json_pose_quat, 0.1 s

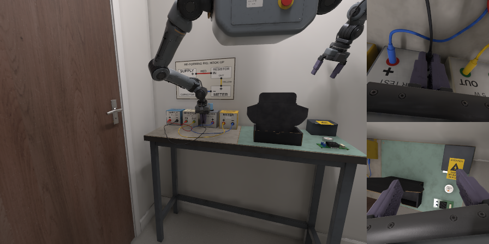R 289 -458 348, 37 20 -91, 1 -98 -21, 94. L 472 175 50, 25 -8 -96, 29 96 0, 10. Base. Camera -731 230 324, 97 7 -22, 7 -100 -3
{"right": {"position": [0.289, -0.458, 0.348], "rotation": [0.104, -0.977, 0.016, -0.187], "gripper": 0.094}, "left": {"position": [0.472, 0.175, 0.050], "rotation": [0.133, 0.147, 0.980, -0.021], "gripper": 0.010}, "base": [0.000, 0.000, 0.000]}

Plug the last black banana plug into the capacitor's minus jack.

{"right": {"position": [0.288, -0.457, 0.348]}, "left": {"position": [0.471, 0.176, 0.050], "rotation": [0.132, 0.147, 0.980, -0.020], "gripper": 0.022}}
